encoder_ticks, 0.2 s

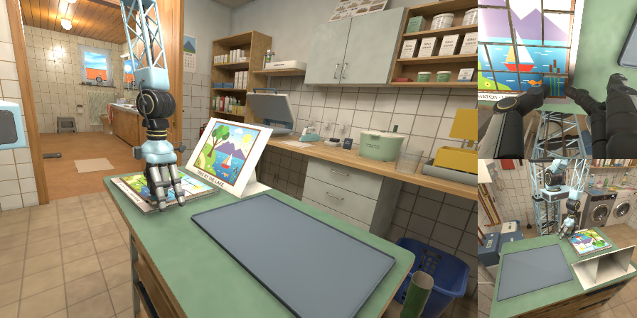R joints -2 41 -18 136 70 12 23, 473 -104 55, -1 0 -100, -25 -97 0, 24, tips 0 -25 176, 30 101 174, 0 22 178, -30 101 174. Torso joints 621. Base. Camera 29 -651 363, 84 48 -26, 51 -86 8
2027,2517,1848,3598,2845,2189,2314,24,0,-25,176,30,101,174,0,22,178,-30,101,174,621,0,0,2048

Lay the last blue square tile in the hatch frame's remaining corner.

2050,2524,1873,3596,2866,2172,2291,8,0,-18,174,30,107,170,0,10,174,-30,101,174,621,0,0,2048
